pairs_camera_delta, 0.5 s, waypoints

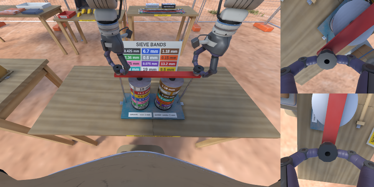R 247 -96 401, 0 59 81, -12 -80 59, 32, tips 0 -24 130, 0 25 130. L -94 -100 405, -1 60 80, 75 53 -38, 32, tips 0 24 129, 0 -25 130. Base. Camera 548, 0 -59 -81

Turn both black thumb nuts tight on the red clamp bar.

R: position x=-2 y=+1 z=-1 rotation rx=+0.1 ry=+11.6 rz=+15.8 grip=-15 thumb thumb_x=+0 thumb_y=+6 thumb_z=-3 index index_x=+0 index_y=-12 index_z=-4 | L: position x=-1 y=+1 z=-2 rotation rx=+0.1 ry=+11.7 rz=+15.8 grip=-15 thumb thumb_x=+0 thumb_y=-7 thumb_z=-3 index index_x=+0 index_y=+12 index_z=-5 | base forward=+0 left=+0 turn_left=+0.0
